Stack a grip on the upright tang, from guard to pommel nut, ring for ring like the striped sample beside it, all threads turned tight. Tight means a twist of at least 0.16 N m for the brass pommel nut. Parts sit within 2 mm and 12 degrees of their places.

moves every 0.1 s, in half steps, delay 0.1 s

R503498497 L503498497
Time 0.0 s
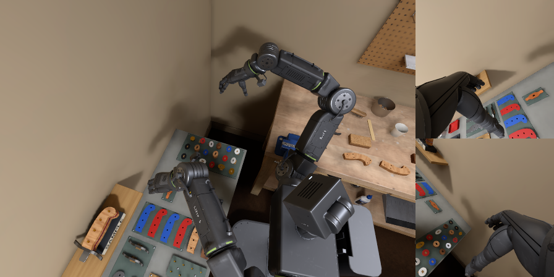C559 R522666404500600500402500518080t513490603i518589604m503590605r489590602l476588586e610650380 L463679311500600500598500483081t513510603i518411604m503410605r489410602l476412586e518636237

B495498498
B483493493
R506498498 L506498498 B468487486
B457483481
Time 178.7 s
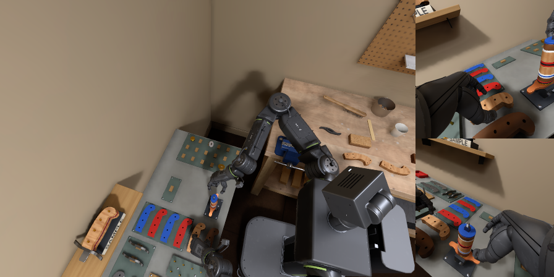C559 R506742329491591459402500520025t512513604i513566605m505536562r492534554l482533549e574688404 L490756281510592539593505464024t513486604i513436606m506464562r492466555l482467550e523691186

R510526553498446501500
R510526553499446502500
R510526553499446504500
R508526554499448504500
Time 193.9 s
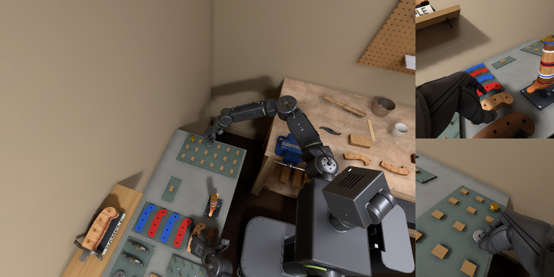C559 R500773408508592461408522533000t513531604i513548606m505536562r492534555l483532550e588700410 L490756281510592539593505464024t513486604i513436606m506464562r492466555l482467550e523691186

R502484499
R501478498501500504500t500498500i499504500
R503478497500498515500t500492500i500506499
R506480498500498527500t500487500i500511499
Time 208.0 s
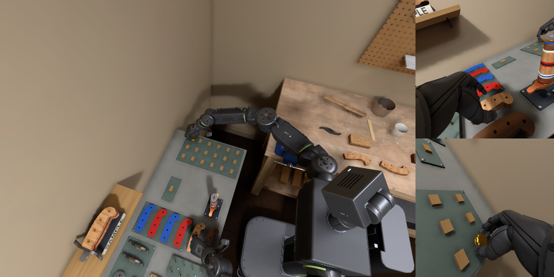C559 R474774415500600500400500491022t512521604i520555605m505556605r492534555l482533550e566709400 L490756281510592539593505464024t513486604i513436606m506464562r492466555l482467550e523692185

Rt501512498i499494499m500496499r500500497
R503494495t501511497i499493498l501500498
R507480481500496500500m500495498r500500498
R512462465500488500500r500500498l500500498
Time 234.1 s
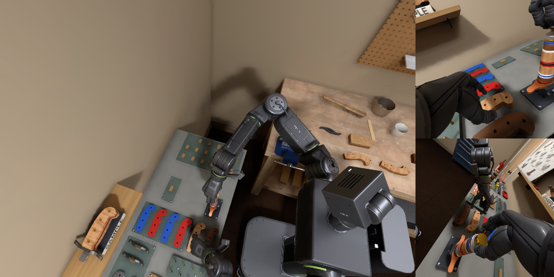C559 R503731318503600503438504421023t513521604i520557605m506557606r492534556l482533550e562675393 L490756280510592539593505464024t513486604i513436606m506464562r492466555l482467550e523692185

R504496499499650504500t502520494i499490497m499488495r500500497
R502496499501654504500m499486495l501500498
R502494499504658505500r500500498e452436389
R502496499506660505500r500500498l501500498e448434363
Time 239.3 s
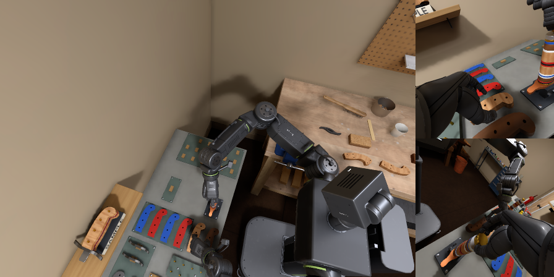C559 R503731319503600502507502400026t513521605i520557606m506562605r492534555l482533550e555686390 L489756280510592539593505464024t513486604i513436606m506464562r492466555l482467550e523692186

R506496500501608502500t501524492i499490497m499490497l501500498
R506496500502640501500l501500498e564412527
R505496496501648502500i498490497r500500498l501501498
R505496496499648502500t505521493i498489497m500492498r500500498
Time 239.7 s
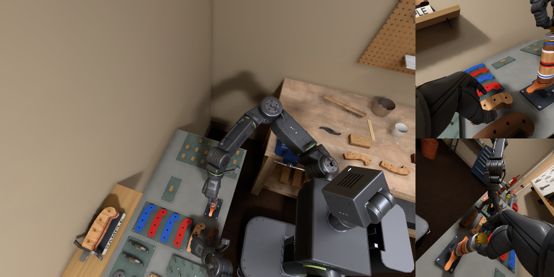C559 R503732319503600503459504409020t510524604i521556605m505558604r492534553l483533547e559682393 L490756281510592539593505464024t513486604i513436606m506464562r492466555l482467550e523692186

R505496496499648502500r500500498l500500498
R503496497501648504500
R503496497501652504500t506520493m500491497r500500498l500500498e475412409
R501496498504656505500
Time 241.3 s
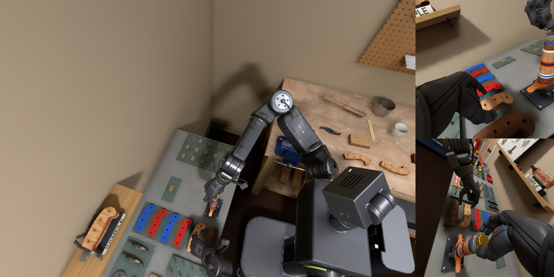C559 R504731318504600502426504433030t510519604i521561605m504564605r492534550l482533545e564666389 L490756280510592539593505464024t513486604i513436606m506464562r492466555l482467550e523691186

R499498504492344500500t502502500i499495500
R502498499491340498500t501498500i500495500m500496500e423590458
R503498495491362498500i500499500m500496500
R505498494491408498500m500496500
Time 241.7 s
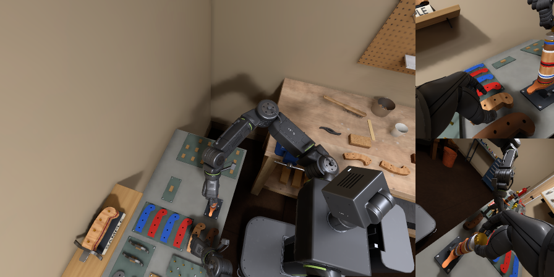C559 R503731319502600503497503400024t513521604i520557606m505559605r492534556l482533550e557685391 L490756281510592539593505464024t513486604i513436606m506464562r492466555l482467550e523692186

Rm500496500
Rm500496500
R504498501m500496500
R502498499500498500500t500506499i500497499m500499499
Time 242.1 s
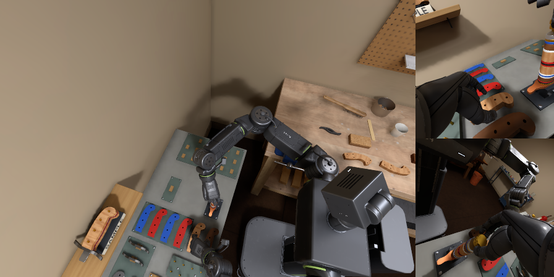C559 R503731318502600500526500403024t513518605i520557605m505555605r492534556l482533550e551690387 L490756280510592539593505464024t513486604i513436606m506464562r492466555l482467550e523692186

Rt501515497i499493498m500495498r500500498l500501498
Rt502523493i499489497m500492496l501500498
R502498501502524499500t501520494i499492498r500500497
R502500501502570501500t500516495i499493498m500493497l501500498e537476533
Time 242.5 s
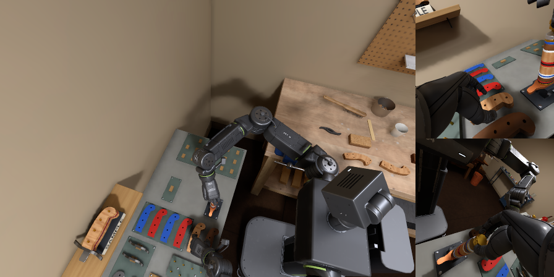C559 R503731318503600500526499404020t514521604i520554605m505554605r492534554l482533548e551690386 L489756281510592539593505464024t513486604i513436606m506464562r492466555l482467550e523692186

R502500501504612501500t500514496i499494498r500500498
R505500503502640501500r500500498l500500498
R505498503502652501500t501517495i499493498m499492497r500500498l500500498e566408526
R505498503501654502500t502519494i498492497m499490496r500500498
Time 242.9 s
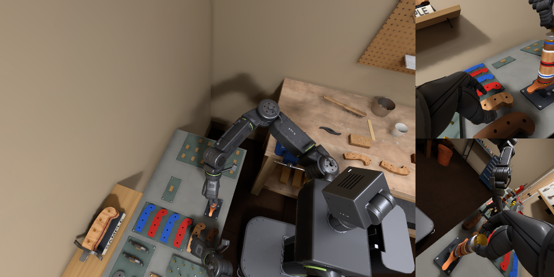C559 R503732318503600503472503404020t512521604i520554605m506555605r492534552l483533546e557685392 L490756280510592539593505464024t513486604i513436606m506464562r492466555l482467550e523692185

R505498503499652502500t503520493i498490497m499489495r500500498l500500498
R506498500499650504500t503520494r500500498e511390447
R504498501501652504500r500500498l500501499
R504498501504654505500m500488496r500501498l500501499e465418404
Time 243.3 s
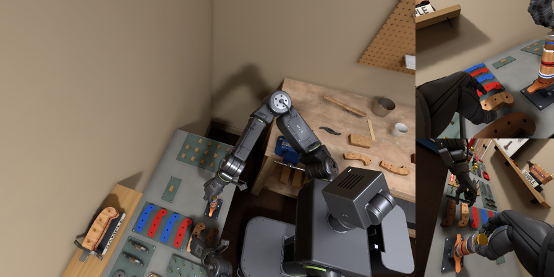C559 R503732318504600501412504453020t512523604i520555605m505556605r492534549l482533544e564668390 L489756280510592539593505464024t513486604i513436606m506464562r492466555l482467550e523691186

R504498501504658505500
R504498501506660505500e448434361
R504498501506626505500t502511497i499493498m499492497e466434366
R504498501503540503500t500502500i500499500m499498500e497454434
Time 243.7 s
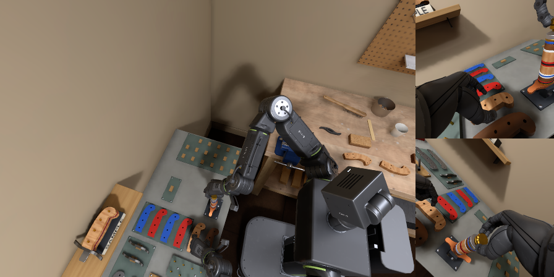C559 R503732318504600499405504532020t512523604i520555605m506557605r492535548l482534543e558657375 L489756280510592539593505464024t513486604i513436606m506464562r492466555l482467550e523691186

R507498502501452502500t500499500i500501500m500501500r500499500
R507498504498388501500t500499500i500501500m500501500e540524586
R508498506498358501500t500498500i500502500m500502500
R504500505496350501500t500497500i500502500
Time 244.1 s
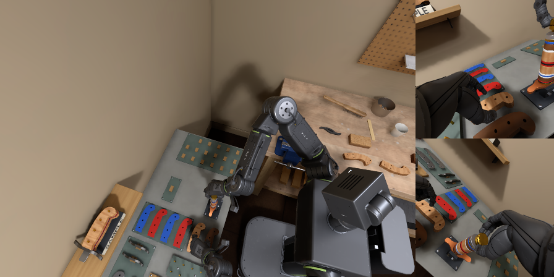C559 R503731318504600500401504516024t512522604i520557605m505559606r492534548l482534543e560652372 L490756280510592539593505464024t513486604i513436606m506464562r492466555l482467550e523692186

R502500501497350503500t500496500i499503500m500503499
R500498500495354504500e509616593
R498496501495354504500t500502501i499498500m500500499r499500508l500499507e488642577
R497498503492352502500t500505500i500495500m500501500
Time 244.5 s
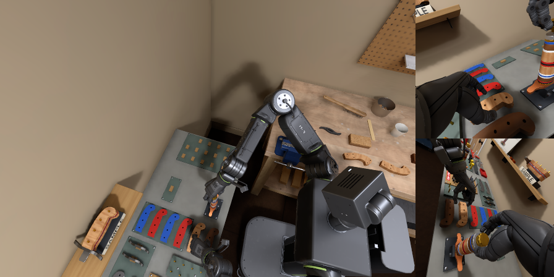C559 R504732318504600502419504442030t512518604i520561605m505562605r492534548l482534544e565663387 L490756280510592539593505464024t513486604i513436606m506464562r492466555l482467550e523692186

R497498505492346500500
R499498502492342500500t500506500i500495500e436606482
R502498499489350499500t500502499i500498499m500499500
R503498497492422500500t501510497i499493498m500495499r500500498l500500499e461538474
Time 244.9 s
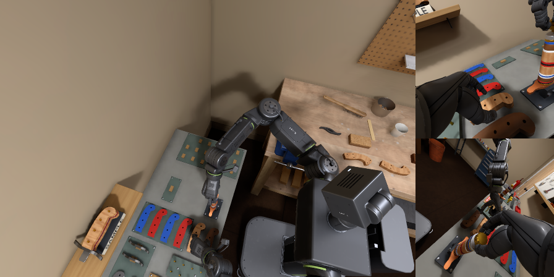C559 R503732319503600503484504401025t512523605i520558606m505563605r491534556l482533550e558683392 L489756281510592539593505464024t513486604i513436606m506464562r492466555l482467550e523692186

R504498499496514501500t502518494i499489497m500491498l501500498
R504498501501592502500t502522492i499489497m500491497r500500497e547454530
R506496500502636501500t501522492i499489497m500493498l501500498
R506496498502648501500t502521493i498488496r500500498l501500498
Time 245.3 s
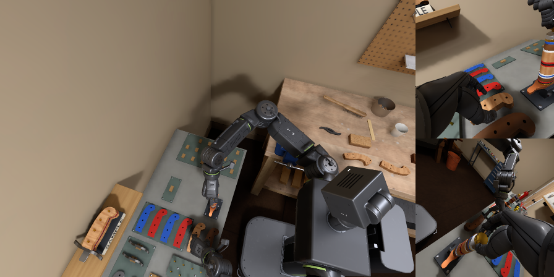C559 R503732319503600502482502402019t512525604i521556605m505558604r491534553l482533549e556686391 L490756281510592539593505464024t513486604i513436606m506464562r492466555l482467550e523692186

R505496496501652502500m500493498r500500498
R503496497501650504500t505520493r500500498l500500498
R503496497501650504500e499396435
R502496499501652504500r500500498l500500498
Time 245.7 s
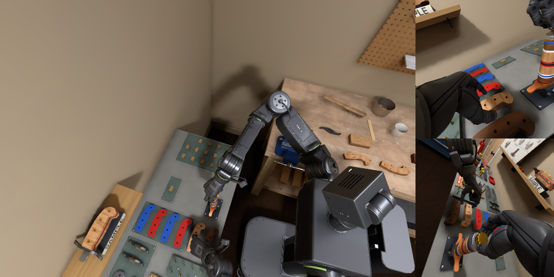C559 R504732319504600502417505444019t510525604i521556605m505558604r492534551l482533546e564670391 L490756280510592539593505464024t513486604i513436606m506464562r492466555l482467550e523691186

R502496499502656506500e461424397
R502496499504660505500t506520493i497487496r500501498l500501498
R501496498506658505500t505518494i497488497r500500498l500500499e451428350
R502496499504594505500t502508498i499495499m500497499r500500499e477440390
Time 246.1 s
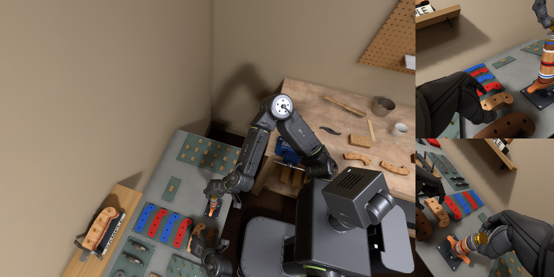C559 R504732318504600499402504521019t511525604i521556605m505558604r492534549l482533544e560658378 L489756280510592539593505464024t513486604i513436606m506464562r492466555l482467550e523692186

R502496501503504503500t499500500i501500500m500501500r500499501l500500501
R503496503501422502500t500499500i501501500l500500501e534504552
R506496505498372499500t500499500i500502500m500502500r500500501
R506498505496354499500t500499500i500503500m500502500e546550612
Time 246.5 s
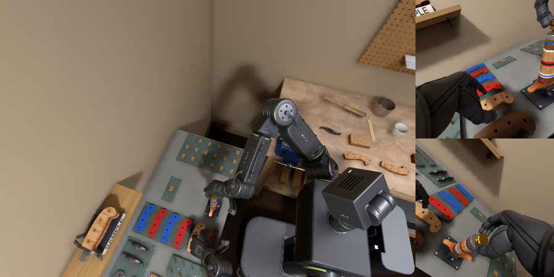C559 R503731318503600500404503527023t511523604i521557605m505560604r492533550l482533545e559652369 L490756280510592539593505464024t513486604i513436606m506464562r492466555l482467550e523692186

R504498505496350499500t499497500i500504500m500503500
R501498502494352502500m500503500e521592598
R498498501495354504500e500632592
R498498501492354502500t502505500i498494500m500497501r500501506l501500505
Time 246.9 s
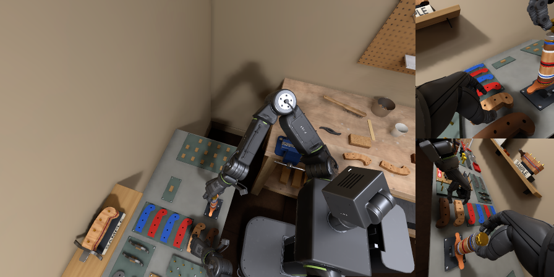C559 R504732318505600502413505452029t511520604i521561605m505563604r492533550l482533545e565660385 L490756280510592539593505464024t513486604i513436606m506464562r492466555l482467550e523692186

R497498505492350502500
R499498504492346500500i499494500
R500498500489342499500t501499500i500498500m500495500
R503498497489356497500t500498500i500498499m500495500e427570451
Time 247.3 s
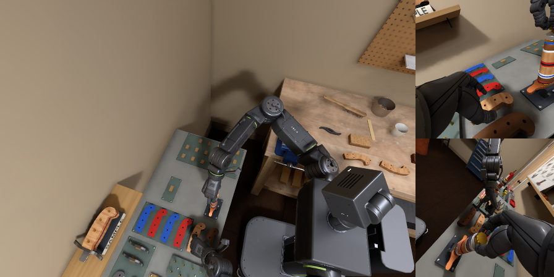C559 R503732319502600504471504404023t513523605i520558606m505560605r492534555l482533550e560680393 L490756281510592539593505464024t513486604i513436606m506464562r492466555l482467550e523692186

R505498494491398497500m500495500
Rt500507499i499494499m500498499
Rt501516495i499491498m500495497r500500498l500500498
Rt501520494i499490498m500495497
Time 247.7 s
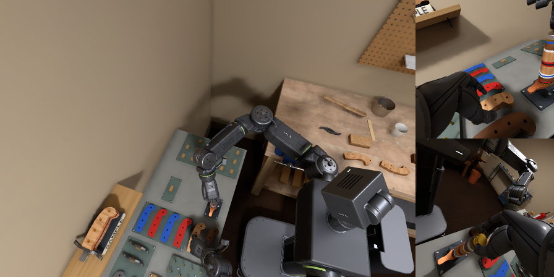C559 R503732318503600501524500403022t513521605i520555605m505556605r492534556l482533550e551689387 L489756280510592539593505464024t513486604i513436606m506464562r492466555l482467550e523692186

Rt501518495i499492498r500500497
Rt502519494i499491497m500494498l501500498
R502496499500506500500t503526491i498488496m500490497r500500498
R502496499501520502500t504532486i498485494m499487495r500500498l500500498
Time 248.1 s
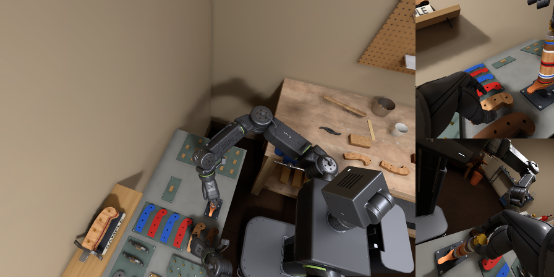C559 R503732319503600500525500403020t513522604i520554605m505556604r492534553l483533547e551689386 L489756281510592539593505464024t513486604i513436606m506464562r492466555l482467550e523692186

R502496499501534502500r500500498l500500498
R504498499501544502500t504533485i497484494m499486494r500500498
R504496499500550500500r500500498l500500498
R504496499502552499500t504527489i497486495m501490496r500500498
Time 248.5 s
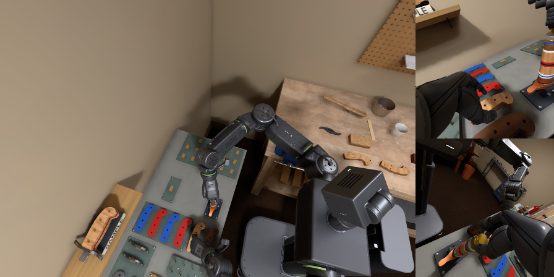C559 R503732319502600500509500400018t512523604i521554605m504555605r492534550l482533545e553688389 L490756281510592539593505464024t513486604i513436606m506464562r492466555l482467550e523692186

R504496499502554499500t504524492i498488497m501492497r500500498l500501498e527476519
R504496499500552500500i498488496r500501498
R504498499501552502500t505524491
R504498499501552502500m500491496l500501499
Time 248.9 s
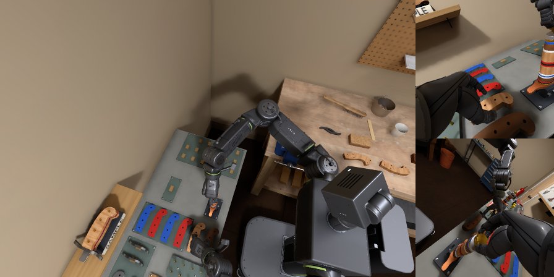C559 R503732319503600501481501402019t511523605i521554605m505556605r492534548l482534543e557685392 L489756280510592539593505464024t513486604i513436606m506464562r492466555l482467550e523691186

R504498499501552502500t506526490i497487496m500490496r499501499e523462506
R504498499500552500500t506524491i497488496
R504498499500552500500t507527489i497486495m500489496
R504496499502554499500t507530487i497484494m500487495r500501500
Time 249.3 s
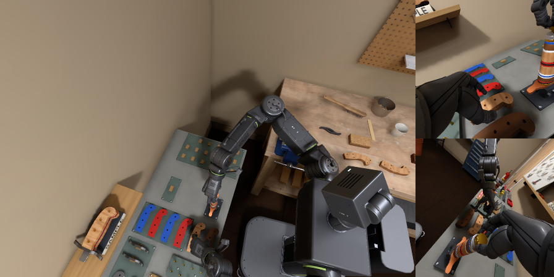C559 R503732319502600500455501411019t511523604i521554605m505556605r491535547l482535542e561680394 L489756281510592539593505464024t513486604i513436606m506464562r492466555l482467550e523692186

R504496499502554499500t507532485i496483493m499486494
R504496499502554499500
R504496499501552502500t508532485
R502498499501552502500t507527489i498485495m501489496
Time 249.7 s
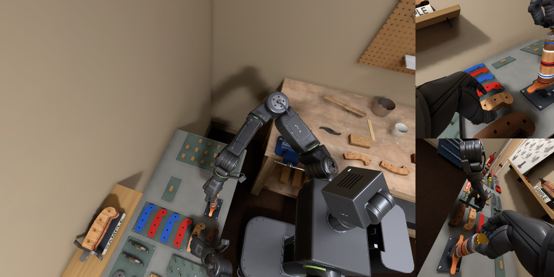C559 R503732319503600500432502427018t511524604i519555605m504556605r492536547l482535542e564674393 L490756280510592539593505464024t513486604i513436606m506464562r492466555l482467550e523692186

R502498499501552502500t507526490e503454476
R502498499502554499500t507529487i498483494m501488495
R502498499502550499500t508532485i497482493m500485494
R502498499502542499500
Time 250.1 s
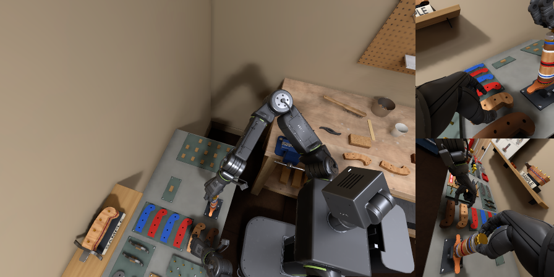C559 R503731318502600500415502448018t510524604i521554605m505557605r492536547l482535542e565667390 L490756280510592539593505464024t513486604i513436606m506464562r492466555l482467550e523692186

R502498501500530500500t510532485
R502498501500524500500t511532485
R501498502500520500500
R502500501500500500500t513532485m498484493
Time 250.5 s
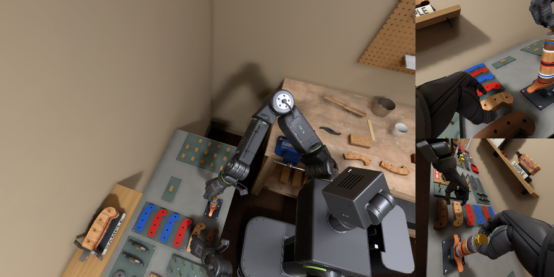C559 R504732318502600500407502463018t508524604i521553605m506557605r492536547l482535542e564664388 L489756280510592539593505464024t513486604i513436606m506464562r492466555l482467550e523692186

hold
hold
hold
hold
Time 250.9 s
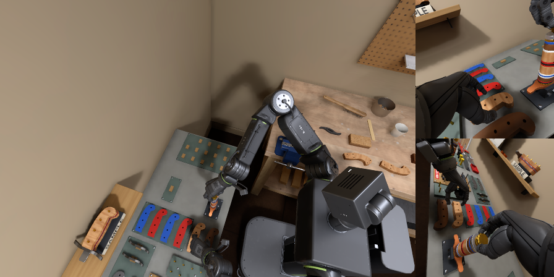C559 R504732318502600500408502461018t509524604i521553605m504556605r492536547l482535542e564664388 L489756280510592539593505464024t513486604i513436606m506464562r492466555l482467550e523692186

R502498501500488500500t512529488i497484494m500486495
R502498501500480500500t506514496i498493498m500494498
R502498501500480500500t499500500i500501500m501500500
R502494501t499499500m500501500
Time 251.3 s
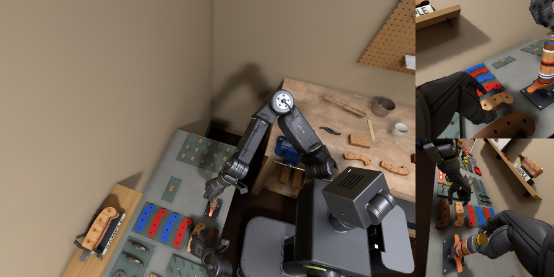C559 R503731318502600500411502455019t510524604i521554605m504557605r492536547l482535542e564665388 L489756280510592539593505464024t513486604i513436606m506464562r492466555l482467550e523692186

R505482503500494500500t499499500i500501500m500502500
R506466507t500498500i500501500m500502500
R516442518t500497500i500503500m500504500
R529424535t501491500i500509500m500509500r500498502l500499503e554482526
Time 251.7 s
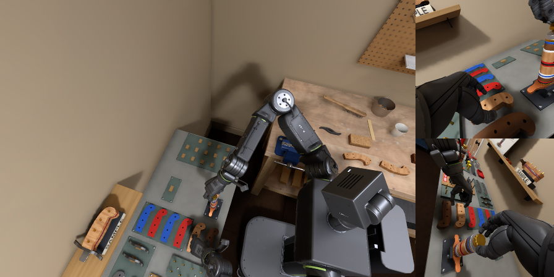C559 R504729319503600500412502452024t509521605i521556606m504559605r492536547l482535542e565665389 L489756280510592539593505464024t513486604i513436606m506464562r492466555l482467550e523692186

R543420554t502490500i499510500m501509500r500498503e573490541
R554428569t502493500m501505500r500498506l500498505e586500549
R552446570t502497500m501500500l500499502
R547462559
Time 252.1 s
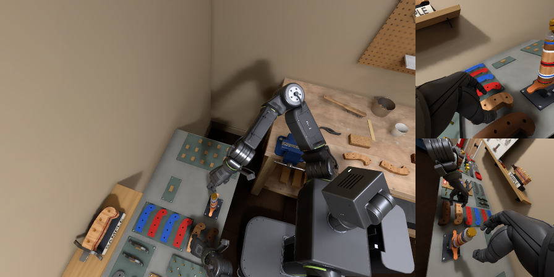C559 R509717327502600500412502452042t511512605i520566606m505568606r492534551l482533546e575663395 L490756280510592539593505464024t513486604i513436606m506464562r492466555l482467550e523692186

R530478539r500500502l501500501
Rr500500502
R509496508
Rl500500501
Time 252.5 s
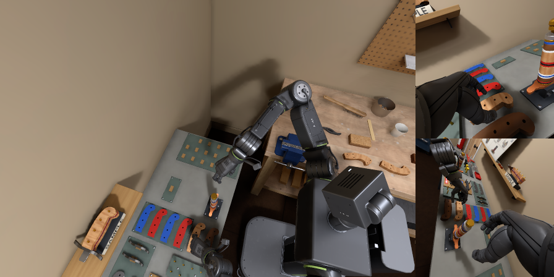C559 R514714333502600500412502452042t512512605i520567606m505566606r492534554l482533548e584666400 L490756281510592539593505464024t513486604i513436606m506464562r492466555l482467550e523692186

Rr500500501l500500501
Rl500500501
Rl500500502
hold
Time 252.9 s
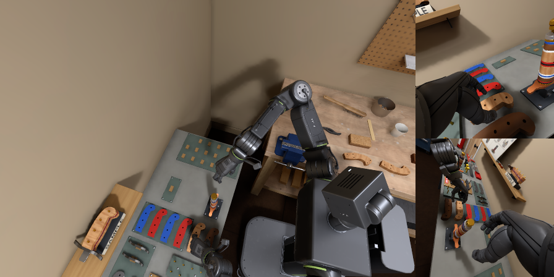C559 R514714333503600500412502452042t512512605i520567606m505566606r492534555l482533549e584666400 L490756280510592539593505464024t513486604i513436606m506464562r492466555l482467550e523692186

hold
hold
hold
hold
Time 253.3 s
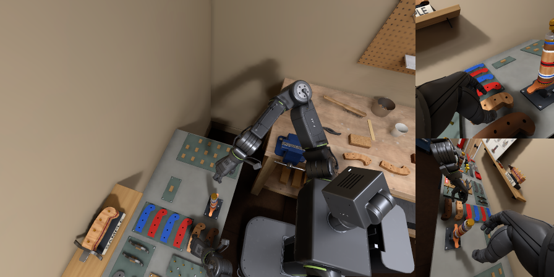C559 R514714333503600500412502452042t512512605i520567606m505566606r492534556l482533550e584666400 L490756280510592539593505464024t513486604i513436606m506464562r492466555l482467550e523692186

done
